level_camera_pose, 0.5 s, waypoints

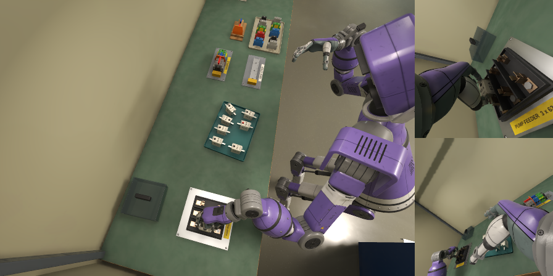R 424 619 634, -47 22 -86, -88 1 48, 96, tips 15 -12 123, 21 106 124, 4 106 125, -13 107 122. L 34 874 46, -14 86 -49, 97 2 -23, 19, tips 14 -33 122, 16 -89 122, 6 -45 63, -10 -43 56. Base. Camera 941, 3 90 43, 100 -3 0
R606655408453522414412501548096t500500500i500500500m500500500r500500500 L509719261486586451597502477019t500500500i500500500m500500500r500500500 B500500500

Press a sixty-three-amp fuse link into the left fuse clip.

R606655409 L508717262486586450597503477023t500503500i500497500
